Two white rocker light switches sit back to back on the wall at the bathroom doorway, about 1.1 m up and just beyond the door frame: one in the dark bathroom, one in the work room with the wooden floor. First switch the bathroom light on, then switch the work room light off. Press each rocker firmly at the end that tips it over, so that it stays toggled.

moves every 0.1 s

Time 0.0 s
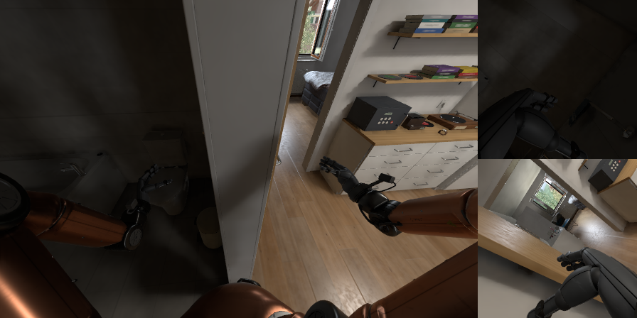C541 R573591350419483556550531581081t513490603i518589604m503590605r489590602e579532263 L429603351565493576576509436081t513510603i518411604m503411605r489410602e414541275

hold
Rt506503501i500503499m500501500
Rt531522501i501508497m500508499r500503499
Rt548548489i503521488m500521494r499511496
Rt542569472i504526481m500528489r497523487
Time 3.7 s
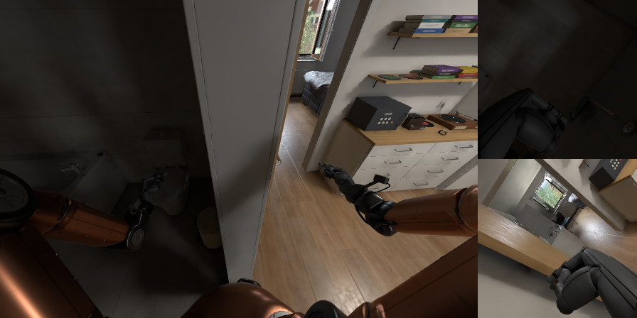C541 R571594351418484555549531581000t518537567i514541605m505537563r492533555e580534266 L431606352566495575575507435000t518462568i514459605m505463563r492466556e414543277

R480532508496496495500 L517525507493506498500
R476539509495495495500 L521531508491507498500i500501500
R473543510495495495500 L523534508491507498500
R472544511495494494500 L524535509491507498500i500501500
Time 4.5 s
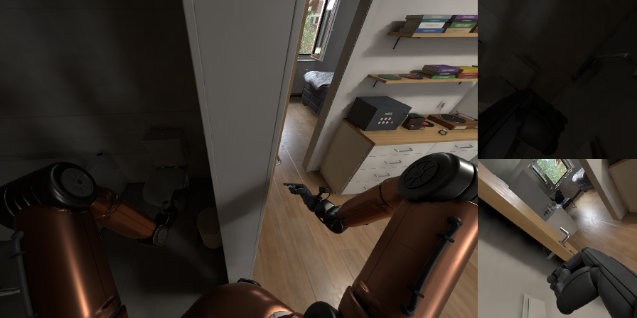C541 R548632359409506541540536584000t518537567i514541605m505537563r492533555e584552292 L451636359580509560560484422000t517463568i514460604m505463563r492466556e416559295

R474540508496495494500 L522531507492506499500
R479533507496496495500 L519527506493505499500
R485524505497498496500 L514519504495503499500
R489517503498498497500 L509513502497502500500
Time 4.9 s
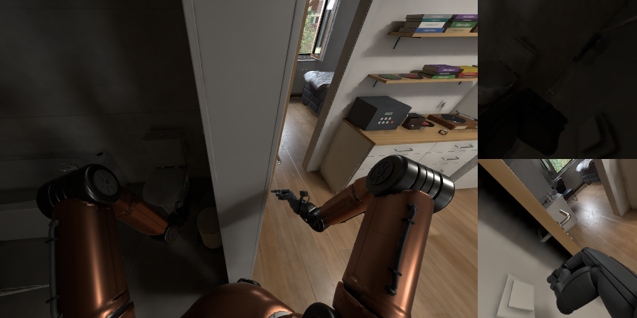C541 R539646362407514535538537585000t518537567i514541605m505537563r492533555e581562303 L459647361584513553554475420000t517463568i514460604m505463563r492466556e419566302

R493510501 L505508501
L502503500499501500500
hold
hold
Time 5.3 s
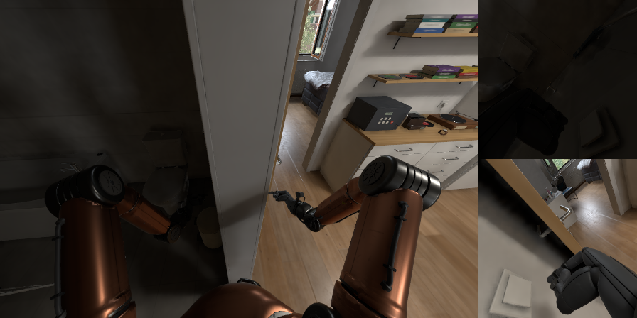C541 R536650363407516534537538585000t518537567i514541605m505537563r492533555e581564305 L461650362585514551553473419000t517463568i514460604m505463563r492466556e420568303

hold
L500499500
hold
L500499500
L500499500
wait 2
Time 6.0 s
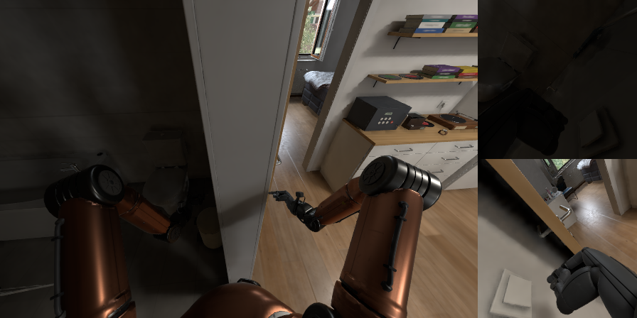C541 R537650363407516534537538585000t518537567i514541605m505537563r492533555e581563305 L461650362585514551553473419000t517463568i514460604m505463563r492466556e420567303

L503497503
L508495507
L515493512
L521492515
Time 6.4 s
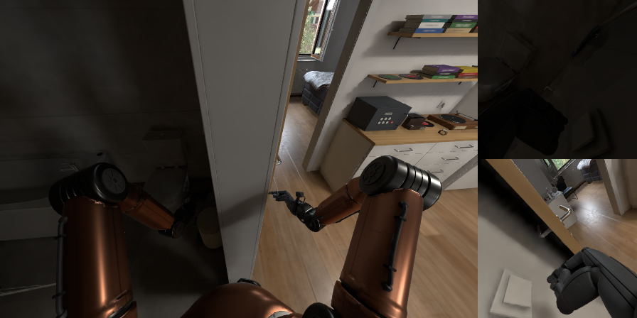C541 R537650363407516534537538585000t518537567i514541605m505537563r492533555e581563305 L466648366585514551553473419000t517463568i514460604m505463563r492466556e422566304

L521494513
L518496507
L515498503
L512500501
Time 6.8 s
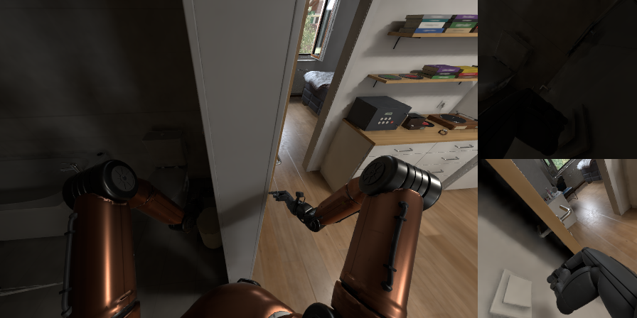C541 R537650363407516534537538585000t518537567i514541605m505537563r492533555e581563305 L474646369585514551553473419000t517463568i514460604m505463563r492466556e427566306

L509500501
L508499500
L507499500i500499500
L508499500
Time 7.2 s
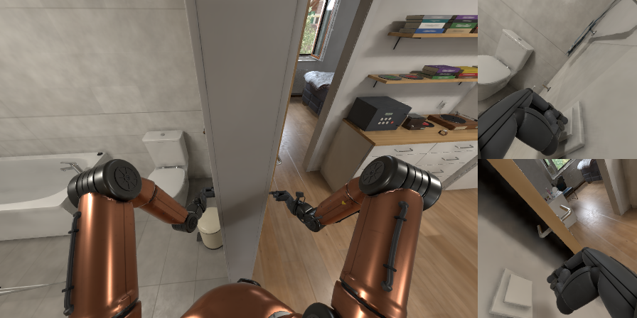C541 R537650363407516534538538585000t518537567i514541605m505537563r492533555e581563305 L476646369585514552553473420000t517463568i514460604m505463563r492466556e429566307

hold
hold
L497499499e500498499
R501500500 L486498495
L470495488i500499500
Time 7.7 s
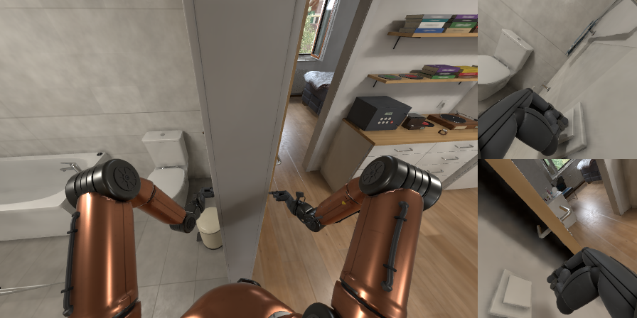C541 R537650363407516534538538585000t518537567i514541605m505537563r492533555e581563304 L474646369585514551553474419000t517463568i515461604m505463563r492466556e428565305

R499499499 L458492479i500499500
L457488471i500499500
L464486466i499500500
R501500500 L471484462i499498501
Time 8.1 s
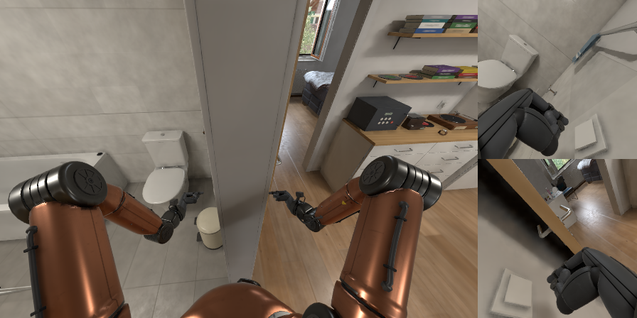C541 R537650363407516534537538585000t518537567i514541605m505537563r492533555e581563305 L457642359585514551553473420000t517463567i515462604m505463563r492466556e417559296

L476483461i500499501e486480473
L482486468i500498501e491484479
L489490477
L495495488
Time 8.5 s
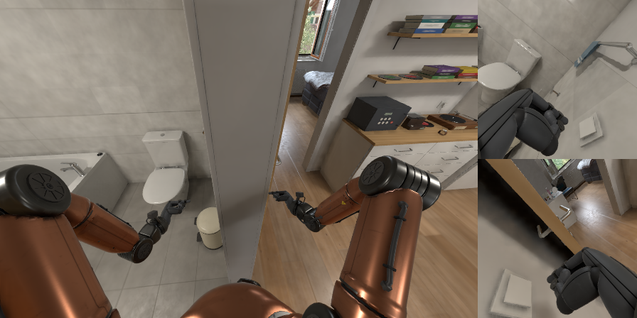C541 R537650363407516534537538585000t518537567i514541605m505537563r492533555e581564305 L447636343585514551553473420000t517463567i515460605m505463563r492466556e411552286

hold
L500499500
hold
R499500500
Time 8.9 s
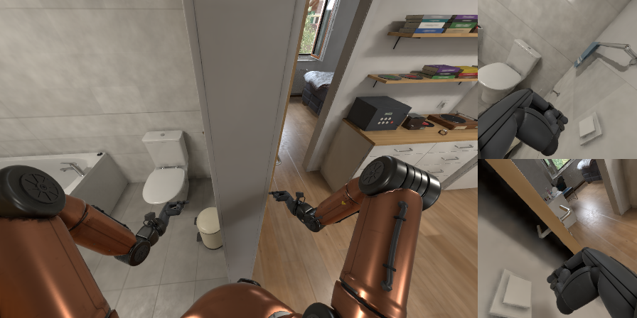C541 R537650363407516534537538585000t518537567i514541605m505537563r492533555e581564305 L447635342585514551553473419000t517463567i515460605m505463563r492466556e411551285

R495502502
R488505505
R478509508
R470511509
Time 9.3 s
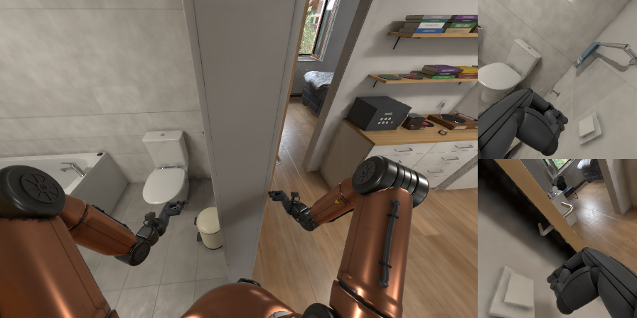C541 R533652365407516534537538585000t518537567i514541605m505537563r492533555e578566308 L447635342585514551553473419000t517463567i515460605m505463563r492466556e411551285

R471508506
R476504502
R483501500 L500500499
R488500499
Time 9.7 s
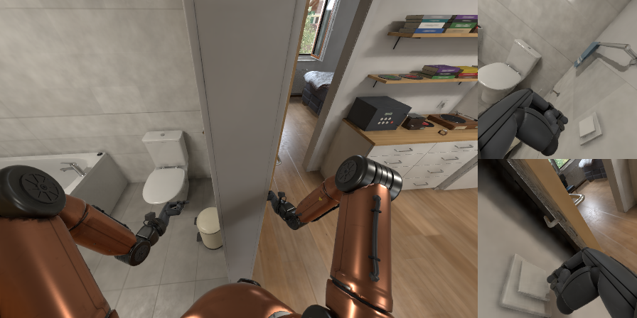C541 R521655367407516534537538585000t518537567i514541605m505537563r492533555e573569313 L447635342585514551553473419000t517463567i515460605m505463563r492466556e411551285

R491500499
R492500499i500499500
R493499499
R493499499
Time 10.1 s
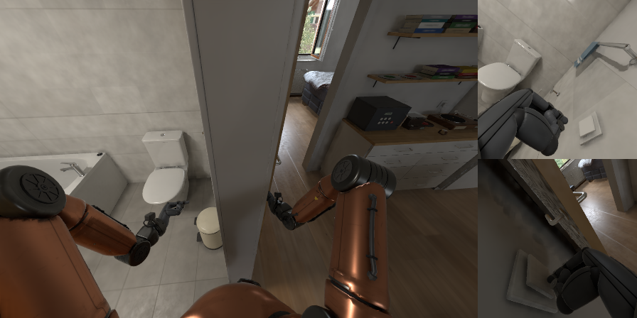C541 R518655367407516534538538584000t518537567i514541605m505537563r492533555e570569313 L447635342585514551553473419000t517463567i515460605m505463563r492466556e411551285

hold
hold
R504499499
R516498498e514499493
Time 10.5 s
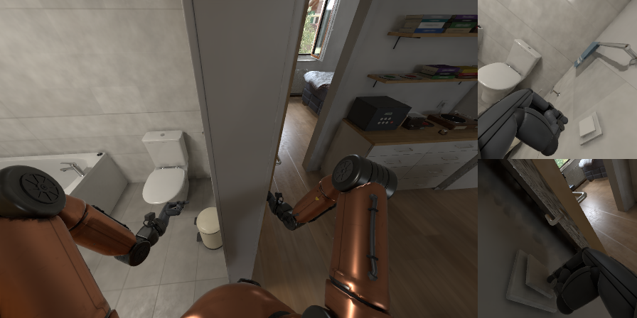C541 R520655366407516534537538585000t518537567i514540605m505537563r492533555e571569313 L447635341585514551553473419000t517463567i515460605m505463563r492466556e411551285

R533495494e522494486
R545492487e525489480
R546488479
R542486472
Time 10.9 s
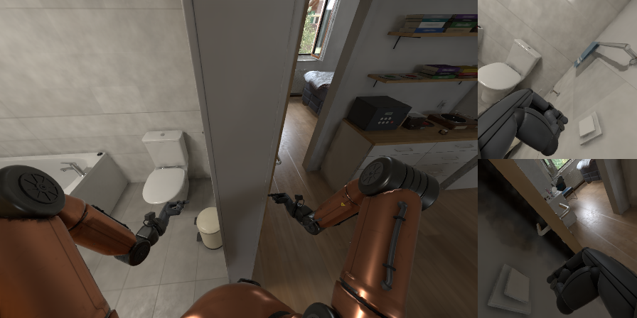C541 R535652361407516534538538585000t518537567i514540605m505537563r492533555e581564305 L447635342585514551553473419000t517463567i515460605m505463563r492466556e411551285

R535484467
R531483466
R524486471
R515490479
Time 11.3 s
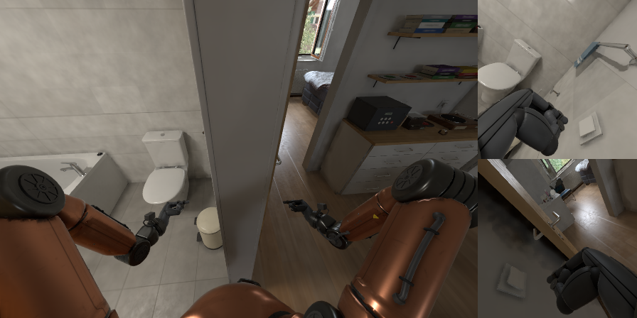C541 R550644346407517534538538585000t518537567i514540605m505537563r492533555e587556294 L447635342585514551553473419000t517463567i515460605m505463563r492466556e411551285

R507495490
R502498497
hold
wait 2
Lt500500507i499493502m500500503r500500501
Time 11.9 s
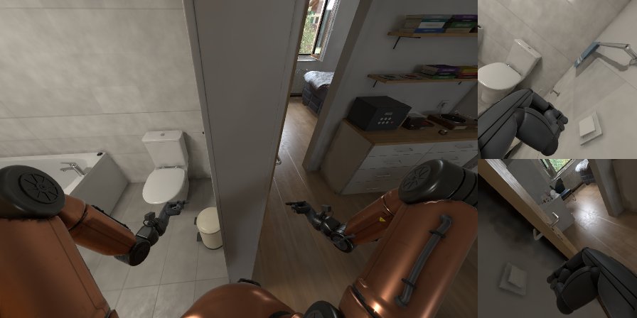C541 R551644344407516534537538585000t518537567i514540605m505537563r492533555e588555292 L447635342585514551553473419000t517463567i515460605m505463563r492466556e411551285

Lt499506524i499477504m500499517r500501511
Lt497526535i501466503m499482535r499490534
R500500500 Lt496545527i502461498m499454537r498463544
Lt497541512i504473496m499455523r498449533
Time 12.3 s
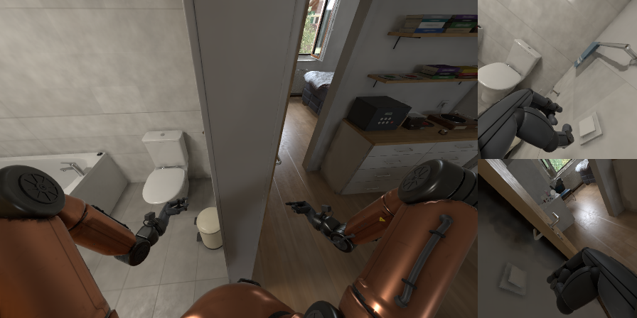C541 R551644344407516534537538585000t518537567i514540605m505537563r492533555e588555292 L447635342585514551553473419036t515485603i515427608m504446599r490457591e411551285

Lt498523501i503483496m500469506r499458512
Lt499509499m500484500r500478501
Lt500504500r500489498
Li500498499r500494499
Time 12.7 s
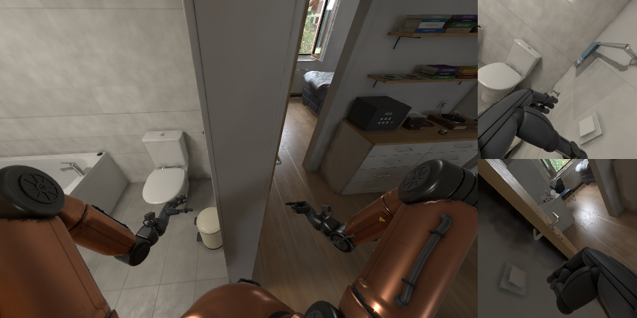C541 R551644344407516534537538585000t518537567i514540605m505537563r492533555e588555292 L447635342585514551553473419081t513509604i518412605m503413605r490415603e411551285

Rt500500502i500503501
Rt499498515i499515503m500501509r500499504
Rt497484532i500527504m499511528r499501520
Rt496464534i502542500m498537540r498523542
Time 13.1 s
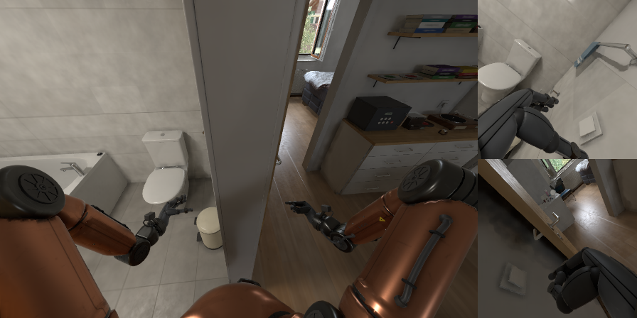C541 R551644344407516534537538585000t517537577i514547607m505537568r492533558e588555292 L447635342585514551553473419081t513510603i517414605m503411605r489410602e411551285

Rt496456520i503533498m499548531r497552541
Rt498468505i503523495m500536513r499551524
Rt499484498i502511497m500520501r500530505
Rt500493498m500510499r500514498
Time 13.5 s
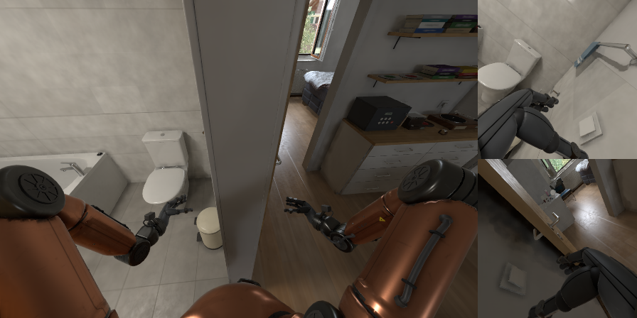C541 R551644344407516534537538585079t513493604i517586605m504584605r490583604e588555292 L447635342585514551553473419081t513511603i517415605m503411605r489410602e411551285

hold
Rt500498500r500505499
hold
hold
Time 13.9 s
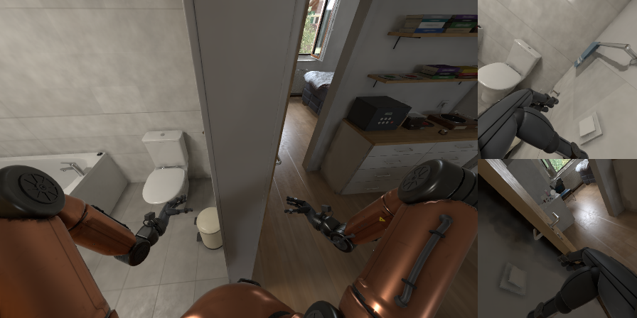C541 R551644344407516534537538585081t512489603i518589604m504590605r490590602e588555292 L447635342585514551553473419081t513511603i517415605m503410605r489410602e411551285

hold
hold
hold
hold
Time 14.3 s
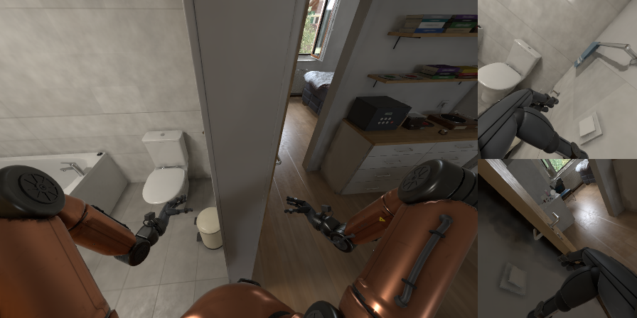C541 R551644344407516534537538585081t512489603i518589604m504590605r490590602e588555292 L447635342585514551553473419081t513511603i517415605m503411605r489410602e411551285

hold
hold
hold
hold
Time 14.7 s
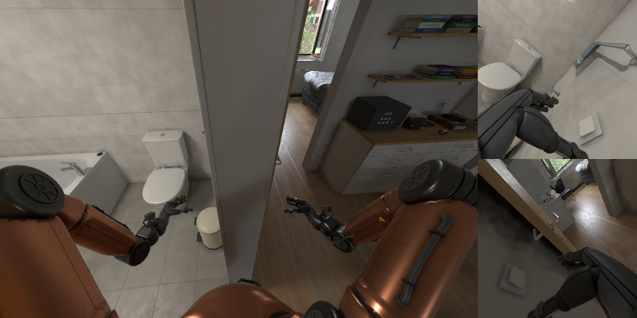C541 R551644344407516534537538585081t512489603i518589604m504590605r490590602e588555292 L447635342585514551553473419081t513511603i517415605m503410605r489410602e411551285

done
